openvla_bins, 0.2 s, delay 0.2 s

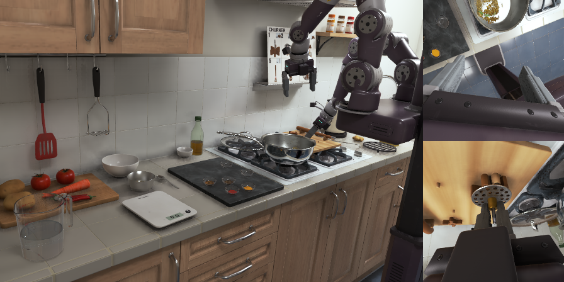R 494 -28 1932, -52 72 46, -46 22 -86, 14. L 333 -194 1446, 12 83 54, 97 -21 10, 94. Base. Camera 603, 6 -96 -29

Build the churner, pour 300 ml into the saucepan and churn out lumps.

129 123 126 128 128 128 84 128 128 128 128 128 128 255 128 128 128
